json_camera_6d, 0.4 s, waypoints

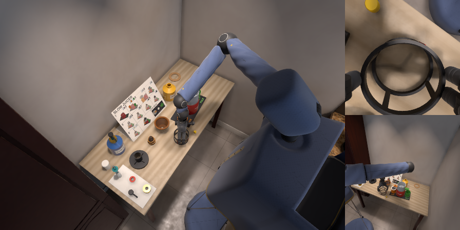R 67 138 1527, 0 57 82, -7 82 -57, 108, tips 0 -66 176, 15 65 178, -15 65 178. Base. Camera 1418, 0 -56 -83
{"arm": {"position": [0.067, 0.138, 1.527], "rotation": [0.998, 0.052, -0.042, -0.067, 0.821, -0.567], "gripper": 0.108, "thumb": [0.000, -0.066, 0.176], "index": [0.015, 0.065, 0.178], "middle": [-0.015, 0.065, 0.178]}, "base": [0.000, 0.000, 0.000]}

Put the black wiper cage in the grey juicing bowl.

{"arm": {"position": [0.067, 0.138, 1.527], "rotation": [0.998, 0.052, -0.042, -0.067, 0.821, -0.567], "gripper": 0.093, "thumb": [0.000, -0.063, 0.177], "index": [0.015, 0.059, 0.178], "middle": [-0.015, 0.059, 0.178]}, "base": [0.000, 0.000, 0.000]}
